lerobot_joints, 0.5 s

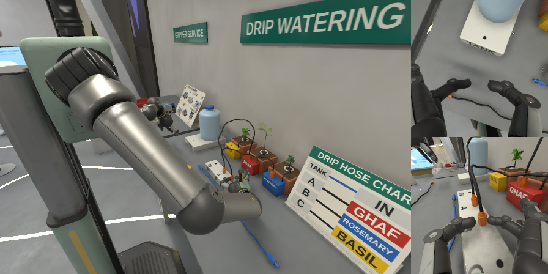R joints 31 44 -70 70 -16 45 121, 525 -119 865, 26 94 -21, 96 -27 0, 19, tips 0 -15 129, 23 79 144, 0 21 130, -23 79 144. L joints -16 24 -18 133 79 -89 55, 400 326 940, 43 13 -89, 29 -96 1, 28, tips 0 23 129, 23 -103 129, 0 -22 130, -23 -102 129. Torso joints 861. Base. Camera 115 -714 1452, 38 80 -46, 90 -44 -3
{"right_j1.pos": 31.0, "right_j2.pos": 44.0, "right_j3.pos": -70.5, "right_j4.pos": 69.5, "right_j5.pos": -15.6, "right_j6.pos": 45.1, "right_j7.pos": 120.8, "right_grip.pos": 15, "right_thumb_x.pos": 0.0, "right_thumb_y.pos": -15.5, "right_thumb_z.pos": 128.8, "right_index_x.pos": 23.0, "right_index_y.pos": 79.3, "right_index_z.pos": 144.3, "right_middle_x.pos": 0.0, "right_middle_y.pos": 21.1, "right_middle_z.pos": 130.3, "right_ring_x.pos": -23.0, "right_ring_y.pos": 79.2, "right_ring_z.pos": 144.2, "left_j1.pos": -15.5, "left_j2.pos": 23.8, "left_j3.pos": -17.7, "left_j4.pos": 132.8, "left_j5.pos": 79.2, "left_j6.pos": -88.5, "left_j7.pos": 54.9, "left_grip.pos": 22, "left_thumb_x.pos": 0.0, "left_thumb_y.pos": 23.5, "left_thumb_z.pos": 128.7, "left_index_x.pos": 23.0, "left_index_y.pos": -102.7, "left_index_z.pos": 129.1, "left_middle_x.pos": 0.0, "left_middle_y.pos": -21.8, "left_middle_z.pos": 130.3, "left_ring_x.pos": -23.0, "left_ring_y.pos": -102.4, "left_ring_z.pos": 129.1, "t1.pos": 861.4, "forward.pos": 0.0, "left.pos": 0.0, "turn_left.pos": 0.0}

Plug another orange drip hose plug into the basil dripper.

{"right_j1.pos": 29.8, "right_j2.pos": 49.6, "right_j3.pos": -68.6, "right_j4.pos": 73.6, "right_j5.pos": -16.5, "right_j6.pos": 46.8, "right_j7.pos": 121.3, "right_grip.pos": 22, "right_thumb_x.pos": 0.0, "right_thumb_y.pos": -23.3, "right_thumb_z.pos": 128.8, "right_index_x.pos": 23.0, "right_index_y.pos": 102.4, "right_index_z.pos": 130.0, "right_middle_x.pos": 0.0, "right_middle_y.pos": 22.1, "right_middle_z.pos": 130.3, "right_ring_x.pos": -23.0, "right_ring_y.pos": 101.9, "right_ring_z.pos": 130.5, "left_j1.pos": -15.5, "left_j2.pos": 23.7, "left_j3.pos": -17.6, "left_j4.pos": 132.7, "left_j5.pos": 79.2, "left_j6.pos": -88.5, "left_j7.pos": 54.8, "left_grip.pos": 22, "left_thumb_x.pos": 0.0, "left_thumb_y.pos": 23.3, "left_thumb_z.pos": 128.3, "left_index_x.pos": 23.0, "left_index_y.pos": -102.9, "left_index_z.pos": 129.4, "left_middle_x.pos": 0.0, "left_middle_y.pos": -22.4, "left_middle_z.pos": 129.9, "left_ring_x.pos": -23.0, "left_ring_y.pos": -102.2, "left_ring_z.pos": 129.4, "t1.pos": 861.4, "forward.pos": 0.0, "left.pos": 0.1, "turn_left.pos": 0.0}
